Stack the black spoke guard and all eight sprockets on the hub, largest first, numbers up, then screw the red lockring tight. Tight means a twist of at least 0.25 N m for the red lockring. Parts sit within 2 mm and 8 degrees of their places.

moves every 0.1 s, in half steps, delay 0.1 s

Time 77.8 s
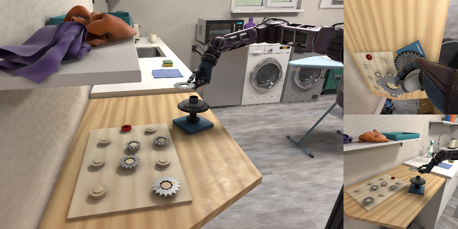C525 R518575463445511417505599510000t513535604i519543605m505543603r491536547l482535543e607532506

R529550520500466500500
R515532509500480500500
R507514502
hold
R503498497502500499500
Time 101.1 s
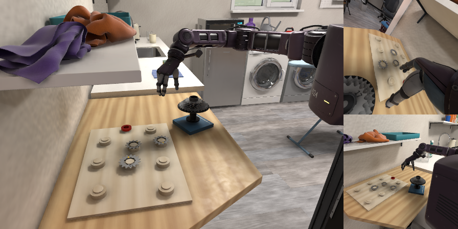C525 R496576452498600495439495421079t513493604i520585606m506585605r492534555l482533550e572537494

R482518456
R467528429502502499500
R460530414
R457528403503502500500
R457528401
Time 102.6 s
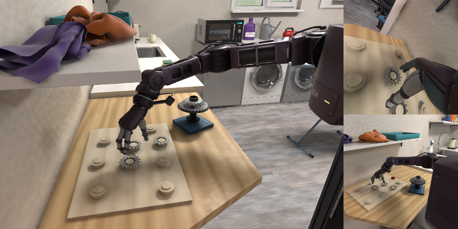C525 R469602394500600498436499423079t513493604i520585606m506585605r492534555l482533550e538549446

R492512481
hold
R500500497500500500500
hold
R502498499
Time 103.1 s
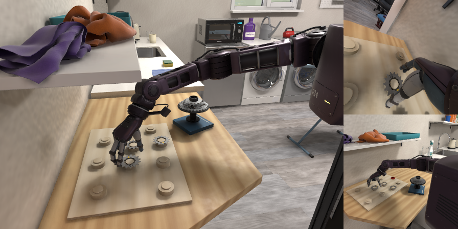C525 R467604390499600499435498424079t513493604i520585606m506585605r492534555l482533550e537550442

R502504499t500504500i500498500m499497500
R500514500
R502522499i500498500
R500520497t500504501m500498500
R502514496t500515501i499494501m500492500r500500498l500500499
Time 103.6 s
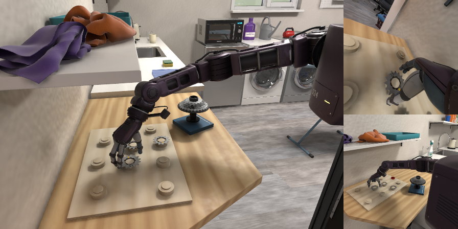C525 R466607390499600499435498424072t513498605i520582606m505582605r492534555l482533550e538552441

Rt500504500i500499500m500498500r500499500l500500501
Rt500511500i500496501m500495500r500500499l500500499
Rt500492499i500502499m500503500r500500501l500500501
Rt500491499
Rt500497499i500504499m501500500
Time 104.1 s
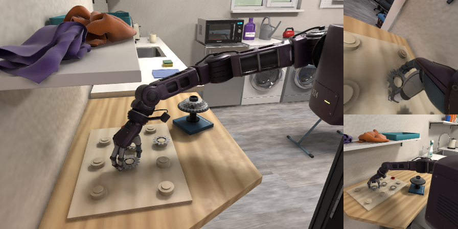C525 R466609390499600499435498424063t513504605i520580606m505579605r492534554l482533549e538553441

Rt500506500i500501500m500496500r500500499l500500499
Rr500500498l501500498
Rt500503500i500496500m500496500r500500501l501500500
Rt500498500m500500499l500500501
Ri500497500
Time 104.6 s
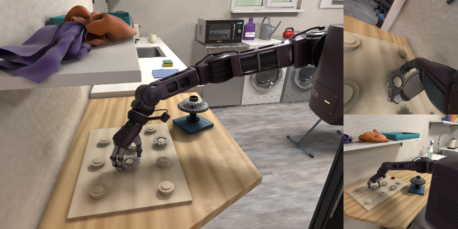C525 R466609390499600499435498424064t513502605i520579606m505578605r492534555l482533550e538553441

Ri500496500m500501500
Rt500502500i501500500m500498500
Rt500506500i500499500m500497500r500500498l500500498
hold
Rm500497500r500500497l501500498
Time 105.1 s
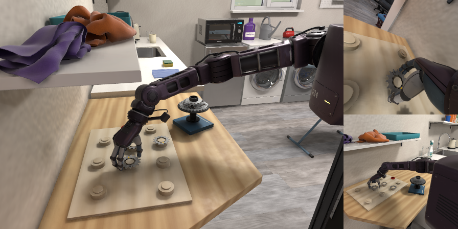C525 R466609390499600499435498424062t513503605i520578606m505577605r492534554l482533548e538553441

Rt500504500i500497500m500496500l501500498
Rr500500498
Rt500505500r500500498
Rr500501498l500501499
hold
R502496499
R502494499
R502490499
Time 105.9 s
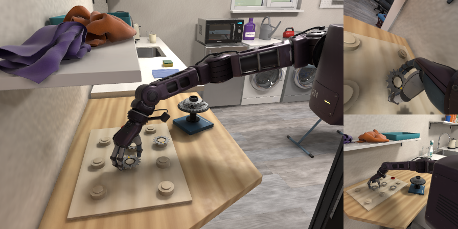C525 R466608390499600499435498424061t513503604i520577605m505576605r492535551l482534546e538553441

R502486499
R502478499
R503472497
R503468497
R502468499e495476507
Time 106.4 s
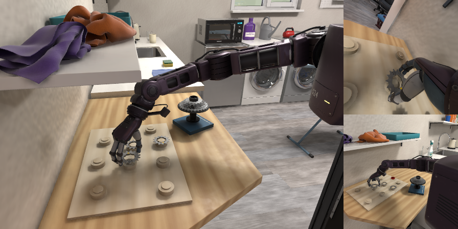C525 R466603390499600499435498424061t513503604i520577605m505576605r492535551l482534546e537550443

R502474499
hold
hold
hold
R516490516500510500500
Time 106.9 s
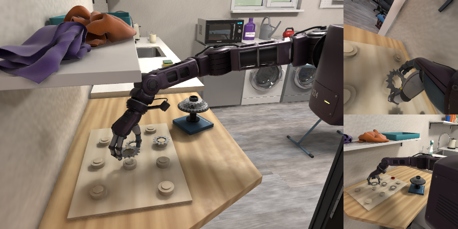C525 R466600390499600499435498424061t513503604i520577605m505576605r492535551l482534546e537547443

R533480537500522500500
R552468561500536500500
R564462574500544500500
R569460581500548500500
R569460581502548499500
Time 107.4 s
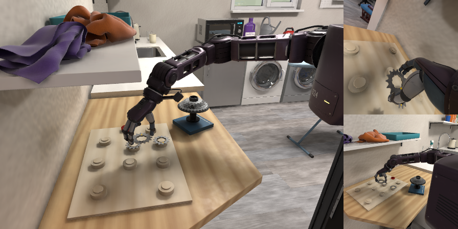C525 R478593405498600499416498446061t513503604i520577605m505576605r492535551l482534546e544539466

R568462579502548499500
R568464579502548499500
R569468581502548499500
R569472583500548497500
R570474585502546499500e564484559
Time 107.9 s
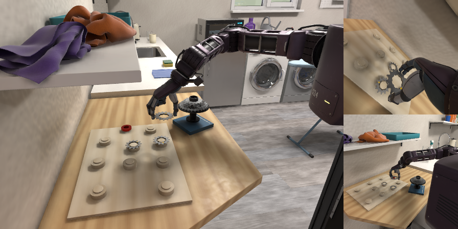C525 R495585426498600500401498485061t513503604i520577605m505576605r492535551l482534546e559535485

R570474585502548499500e564484553
R570476585502548499500
R570480585502548499500
R570488585502548499500
R566496580503546497500
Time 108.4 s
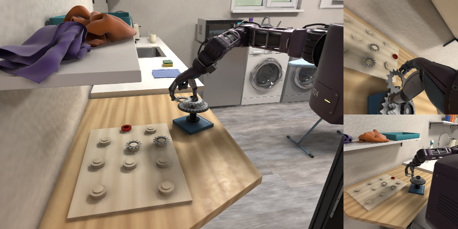C525 R512580447498600501403497525061t513503604i520577605m505576605r492535551l482534546e576533497

R552504563502536496500
R536504543500526497500e535440510
R518504522
R506498508502506499500
hold
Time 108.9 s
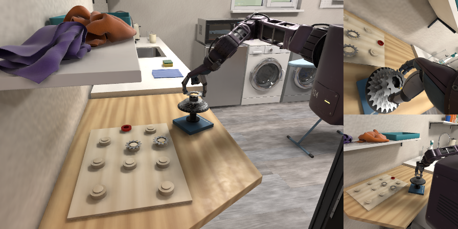C525 R520581457499600501410499543061t513503604i520577605m505576605r492535551l482534546e584525500

hold
hold
hold
R499506498
R496512501503498500500
hold
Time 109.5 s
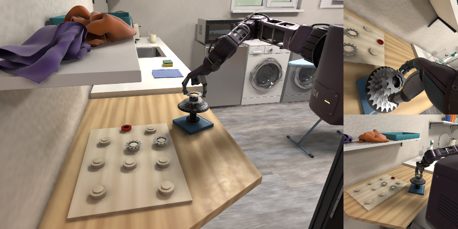C525 R520582458499600502410499543061t513503604i520577605m505576605r492535551l482534546e583525499

R500504500
hold
hold
hold
R499500496498502501500
hold
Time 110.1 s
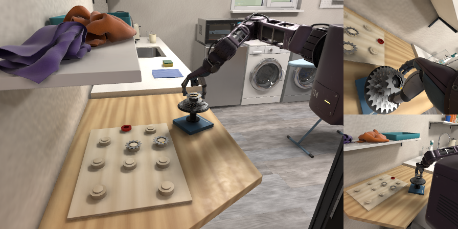C525 R520582458499600502410498543061t513503604i520577605m505576605r492535551l482534546e583526499

hold
hold
R502500496
hold
R503502497
R502502499
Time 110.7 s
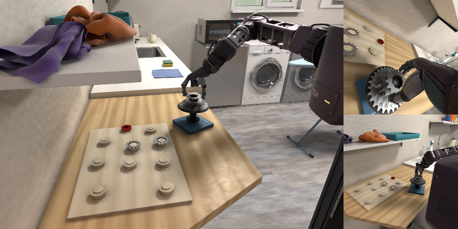C525 R520583457499600502410498543061t513503604i520577605m505576605r492535551l482534546e583526499

hold
hold
R500500497
hold
hold
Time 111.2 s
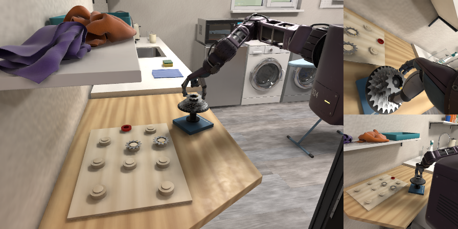C525 R520583458499600502410498543061t513503604i520577605m505576605r492535551l482534546e583526499

R502504499
R500508497
R500510497
R500508497
R502506499
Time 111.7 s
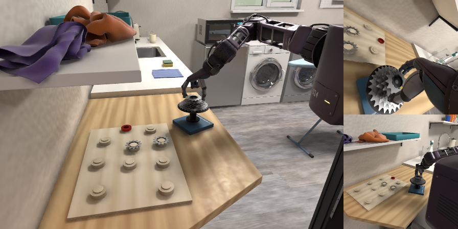C525 R520585458499600502410498544061t512503604i520577605m505576605r492535551l482534546e582527499

hold
hold
hold
Rt500503500i500499500m500498500
Rt500499500i500499500m500499500
Rt500498500i500502500m500502500
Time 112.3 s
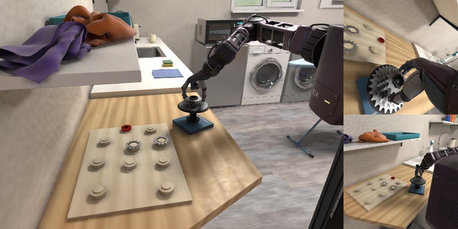C525 R520586458499600502410498544062t512502604i520577605m505576605r492535551l482534546e582527499

Rt500496500i500505500m500505500
Rt500496500
Ri500502500r500500501l500500501
Rr500499502l500499502
Rr500499503l500499502
Rl500499502
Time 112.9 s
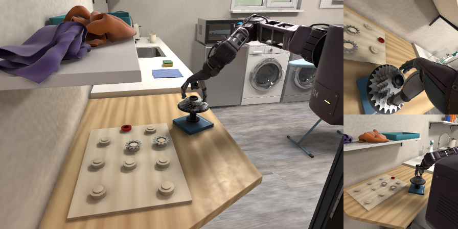C525 R520586458499600502410498544072t512497604i520582605m505581605r492534552l482533547e583527499

Rr500500502
Rl500500502
Rr500500501
hold
R498498494
R485494479
R470492460499498498500r500500501
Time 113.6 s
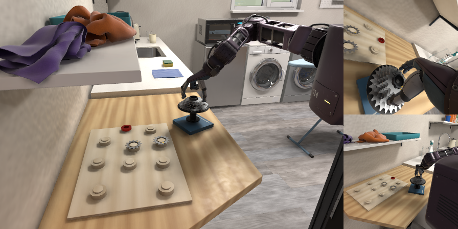C525 R519585457499600502410498544072t512497604i520582605m505581605r492534555l482533550e581526499

R451504437497496500500e426470457
R439518423498494501500e410474444
R433528418501494502500e404488431
R434538417500494500500
R437546420500494500500
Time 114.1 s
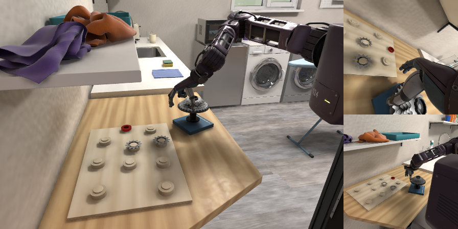C525 R504590439499600501408499540072t512497604i520582605m505581605r492533556l482533550e560523484

R439550423498494501500
R442554426498494501500
R448554431498494501500e448536434
R460542445e461526444
R473528460
